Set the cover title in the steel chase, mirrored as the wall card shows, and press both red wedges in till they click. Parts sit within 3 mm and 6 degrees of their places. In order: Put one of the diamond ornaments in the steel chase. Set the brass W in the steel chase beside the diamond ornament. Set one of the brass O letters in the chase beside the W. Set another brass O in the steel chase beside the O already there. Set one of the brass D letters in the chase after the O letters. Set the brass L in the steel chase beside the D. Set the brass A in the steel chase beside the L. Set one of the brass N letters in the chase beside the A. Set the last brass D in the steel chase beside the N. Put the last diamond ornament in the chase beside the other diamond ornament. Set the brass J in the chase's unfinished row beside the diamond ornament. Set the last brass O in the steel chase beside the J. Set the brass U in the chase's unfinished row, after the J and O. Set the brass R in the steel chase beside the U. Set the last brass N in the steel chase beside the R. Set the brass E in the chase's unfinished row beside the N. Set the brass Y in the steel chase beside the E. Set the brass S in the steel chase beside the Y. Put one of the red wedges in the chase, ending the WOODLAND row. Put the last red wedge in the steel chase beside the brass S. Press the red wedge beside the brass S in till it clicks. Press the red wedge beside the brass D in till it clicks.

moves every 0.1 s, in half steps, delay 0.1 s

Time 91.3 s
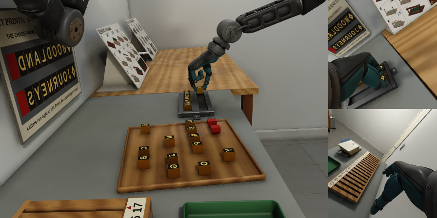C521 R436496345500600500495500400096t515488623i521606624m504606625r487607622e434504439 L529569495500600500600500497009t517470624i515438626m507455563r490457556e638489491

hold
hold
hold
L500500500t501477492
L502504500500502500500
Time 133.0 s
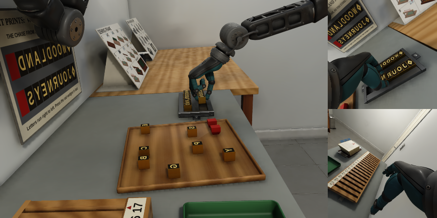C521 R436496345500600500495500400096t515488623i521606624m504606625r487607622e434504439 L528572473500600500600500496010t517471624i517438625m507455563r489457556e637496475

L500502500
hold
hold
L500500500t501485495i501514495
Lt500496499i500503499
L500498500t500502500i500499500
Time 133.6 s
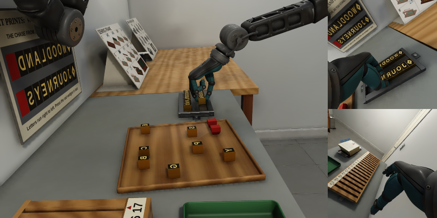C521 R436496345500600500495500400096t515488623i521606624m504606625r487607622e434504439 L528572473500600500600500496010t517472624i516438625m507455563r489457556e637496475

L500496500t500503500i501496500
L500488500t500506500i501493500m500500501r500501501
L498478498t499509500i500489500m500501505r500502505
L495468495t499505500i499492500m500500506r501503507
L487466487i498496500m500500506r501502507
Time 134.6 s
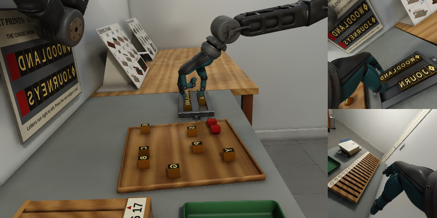C521 R436496345500600500495500400096t515488623i521606624m504606625r487607622e434504439 L516565460500600500600500497023t515480624i515426625m507457573r490460565e626504468

L426500420500494500500
L426500420500494502500m499500501
L425502422500494502500
L426502420500494500500
L427502424500494500500
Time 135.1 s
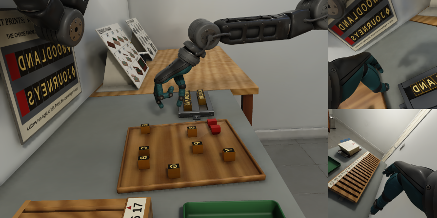C521 R436496345500600500495500400096t515488623i521606624m504606625r487607622e434504439 L498566441500600500600500502023t515480624i515426625m506457574r490460566e607512458

L434504430
L444506440500496500500
L461506456
L475504474
L491504488
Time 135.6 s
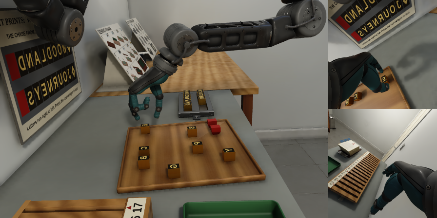C521 R436496345500600500495499400096t515488623i521606624m504606625r487607622e434504439 L484567426500600501600500506023t515480624i515426625m506457574r490460566e593514449

hold
L500500500
hold
hold
L500516500t500495500i500505500
L500530500
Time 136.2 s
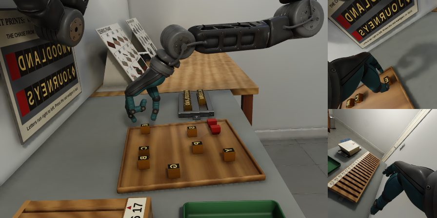C521 R436496345500600500495500400096t515488623i521606624m504606625r487607622e434504439 L483568425500600500600500506022t515479624i515427625m506457574r490460566e593514449

L500532502t500495500i500505500
L500524502t500496500i500505500
L500514500t500496500i500505500
Lt500496500i500505500
Lt499495500i500506500
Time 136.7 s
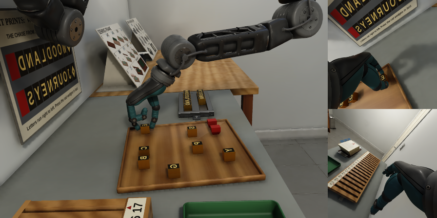C521 R436496345500600500495500400096t515488623i521606624m504606625r487607622e434504439 L483573425500600500600500506011t516472625i515434626m506457574r490460566e592514449

Lt499500500i500503500
Lt500492498i501509498m500500499r500500499
Lt502483495i503516494m501500497r500500497
Lt503476491i504522491
L500498500m500500497r500500497
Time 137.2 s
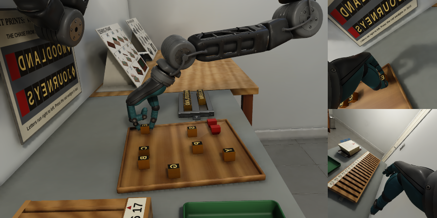C521 R436496345500600500495500400096t515488623i521606624m504606625r487607622e434504439 L483573425500600500600500506009t515471624i517437625m507457572r490460563e592514449

L500488500t503476492i503522492m500500497r500500497
L502474502i502523491m500500497
L508460508500502500500m500500497r500500497e512500511
L520454519
L544466541500504500500m500500497r500499497
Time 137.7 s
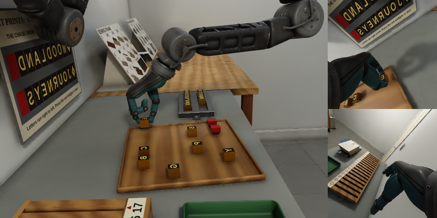C521 R436496345500600500495500400096t515488623i521606624m504606625r487607622e434504439 L484566426500600500600500505008t515470624i517437625m506457568r490460559e595514451

L564486560500504500500
L576498573500506500500t504477492m500500497r500499498
L575500575
L576500573500506500500m500499498r500499499
L578502573
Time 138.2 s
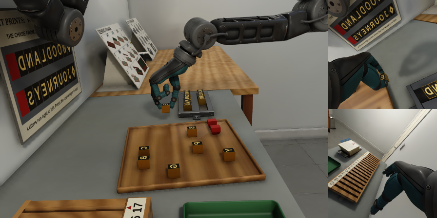C521 R436496345500600500495500400096t515488623i521606624m504606625r487607622e434504439 L502564443500600500600500501008t516470624i517437625m506457564r490458557e614510461

L578500571500506500500
L576500573500506500500m500499499r499499499
L576500573500506498500
L574502570500504498500
L562506559500504500500
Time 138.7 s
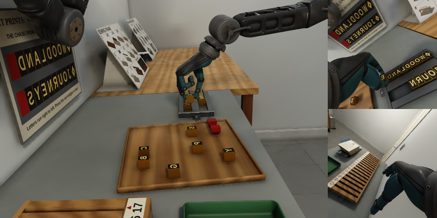C521 R436496345500600500495500400096t515488623i521606624m504606625r487607622e434504439 L521565461500600500600500496009t516470624i517437625m506455563r489457556e633500470

L547514546
L525520524
L512522511
L502514500
hold
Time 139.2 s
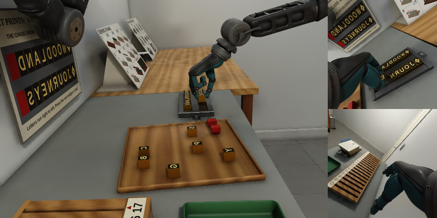C521 R436496345500600500495500400096t515488623i521606624m504606625r487607622e434504439 L528569467500600500600500495009t516470624i517437625m506455563r489457556e638496473

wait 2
L500502500
L501506504
L503508507
L503510507
L501510504
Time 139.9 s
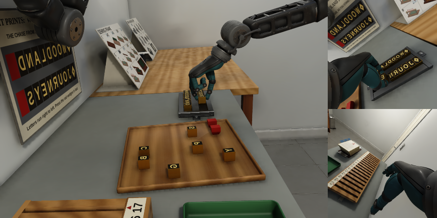C521 R436496345500600500495500400096t515488623i521606624m504606625r487607622e434504439 L528570468500600500600500495009t516470624i517437625m506455563r489457556e638496473

L500512502
L499512504
L500510502
hold
L500504500
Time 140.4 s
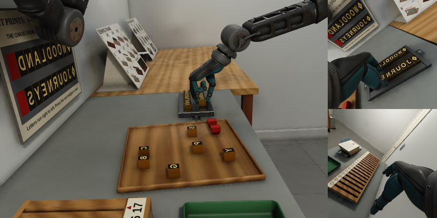C521 R436496345500600500495500400096t515488623i521606624m504606625r487607622e434504439 L528572469500600500600500495009t516470624i516437625m506455563r489457556e637496473

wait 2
L500502500t502486496i501514496
L500500500t500498499i500502499
Lt500502500i500498500
L500498500t500503500i501496500
L500488500t500507500i501492500m500500502r500501502
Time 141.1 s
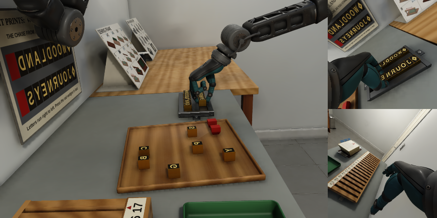C521 R436496345500600500495500400096t515488623i521606624m504606625r487607622e434504439 L528572469500600500600500495012t516473624i516436625m506455563r489457556e637496473

L500478498t499509500i499490500m500501506r500501505
L500468490t499506500i499493500m500502507r501503506
L501464476i499497500m500501507r501502507
L501474443500498500500i499500500m500500506
L504490409r500500504
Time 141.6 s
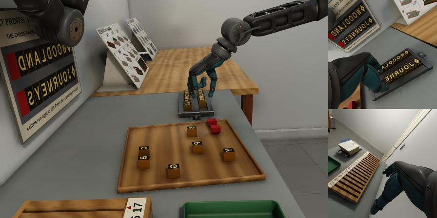C521 R436496345500600500495500400096t515488623i521606624m504606625r487607622e434504439 L528566466500600500600500495024t516480624i516426625m506457571r490460563e639495471

L504500384500496500500
L505500378500496500500
L503500378500494500500
L503500378
L503500378500496500500
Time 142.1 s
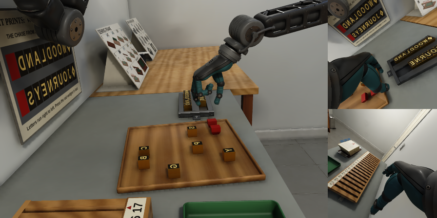C521 R436496345500600500495500400096t515488623i521606624m504606625r487607622e434504439 L529565437500600500600500499024t516480624i515426625m506456574r490460566e638497454

L505500378500494500500
L505502380500494500500
L505502380500496500500
L505500380500496500500
L505500380500494500500
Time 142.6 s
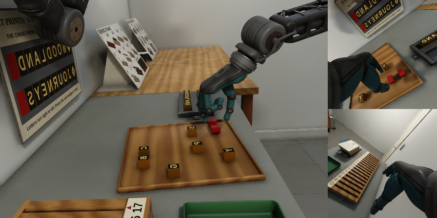C521 R436496345500600500495500400096t515488623i521606624m504606625r487607622e434504440 L530566407500600500600500502024t516480624i515426625m506456574r490460566e634496438

L503504394
L502508408
L502508435
L501506459
L502504482
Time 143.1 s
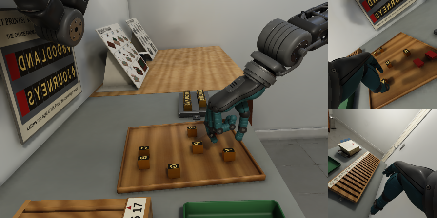C521 R436496345500600500495499400096t515488623i521606624m504606625r487607622e434504439 L531567384500600500600500505024t516480624i515426625m506456574r490460566e628496428

hold
hold
hold
L500516502t499495500i500505500
L500530502
L500532502t500495500i500505500
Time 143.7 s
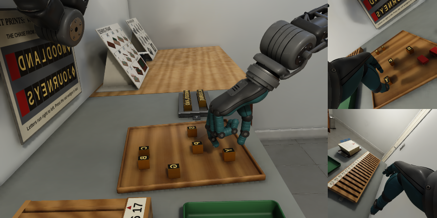C521 R436496345500600500495500400096t515488623i521606624m504606625r487607622e434504439 L531569383500600500600500505021t515478624i515428625m507456574r490460566e627497428

L500524500t500495500i500505500
L500514500t500496500i500505500
Lt500496500i500505500
Lt500495500i500505500
Lt500498500i500506500
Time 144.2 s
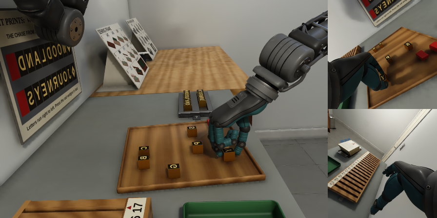C521 R436496345500600500495500400096t515488623i521606624m504606625r487607622e434504439 L531573383500600500600500505012t515472625i515435626m507456574r490460566e626497428

Lt500493498i501508498
Lt502484495i503516494m500500497r500500497
Lt502476492i504521491
L500498500m500500497r500500497
L500488500t502476492i503521492m500500497r500500497
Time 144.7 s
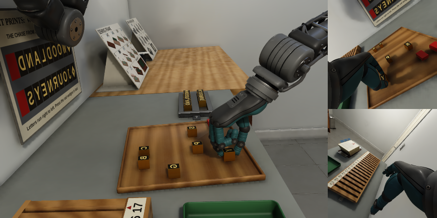C521 R436496345500600500495500400096t515488623i521606624m504606625r487607622e434504439 L531573383500600500600500505009t515471624i516438625m507456571r490460563e626497428

L500474502m500500497
L499460514t503476492m500500497r500500497
L498454536
L496468571500502500500m500500497r500499497
L496486598
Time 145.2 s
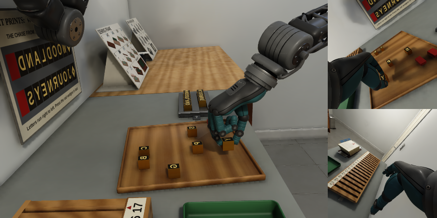C521 R436496345500600500495500400096t515488623i521606624m504606625r487607622e434504439 L531565388500600500600500505009t515471624i515438625m507456568r490460559e631496431

L495500614500504500500
L494500616500506500500m500500497r500499498
L495500614500506500500
L493500613
L495500614500504500500
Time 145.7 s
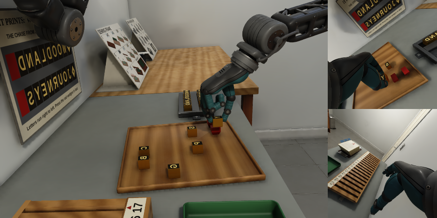C521 R436496345500600500495500400096t515488623i521606624m504606625r487607622e434504439 L530565415500600500600500501009t515471624i515438625m507456563r490458556e636496444

L495500614500506500500
L495500614502506500500
L495500614502504500500
L494500616500504500500
L495502612500504500500
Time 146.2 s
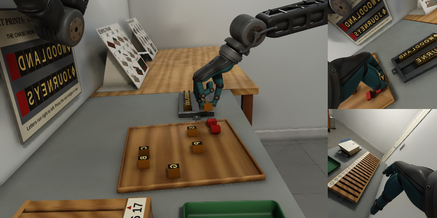C521 R436496345500600500495500400096t515488623i521606624m504606625r487607622e434504439 L528565444500600500600500498009t515471624i515438625m507456563r490458556e639497459

L494506597500504500500
L496510573
L499518543
L500522516
L502516502
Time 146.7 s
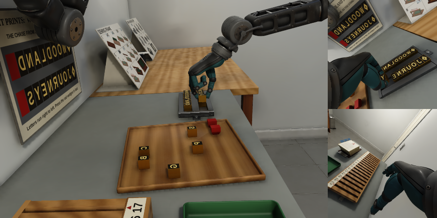C521 R436496345500600500495500400096t515488623i521606624m504606625r487607622e434504439 L527568463500600500600500496009t515471624i515438625m507456563r490458556e638496469

hold
L500500500
hold
hold
hold
hold
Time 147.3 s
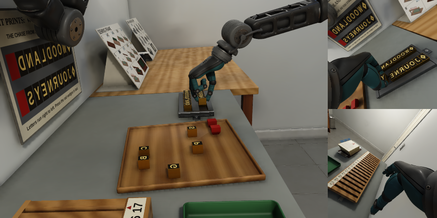C521 R436496345500600500495500400096t515488623i521606624m504606625r487607622e434504439 L527569463500600500600500495009t515471624i515438625m507456563r490458556e638497469

L499502504
L501506506
L502508509
L501510504
L501512504
L499512504
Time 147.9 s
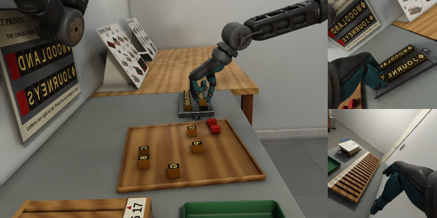C521 R436496345500600500495500400096t515488623i521606624m504606625r487607622e434504439 L528571464500600500600500495009t515471624i515438625m507456563r490458556e637497469

L499510504
L498508502
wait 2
Lt503481494i503517494m500499500r500499500
L500500500t501493498i501507498
Lt500501500i500499500m500501500r500501500
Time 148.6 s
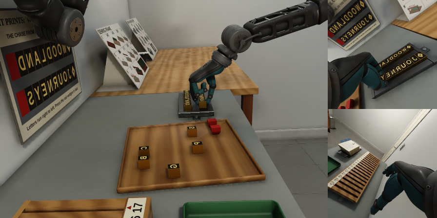C521 R436496345500600500495500400096t515488623i521606624m504606625r487607622e434504439 L528572464500600500600500495009t515471624i515438625m507456563r490457556e637497470

L500498500t500503500i500497500m500501500r500501500
L500488500t500504500i500495500
L498478498t500508500i500490500m500500502r500501504
L497468493i500492500m500500506r500501505
L495466485t500504500m500502507r500500507
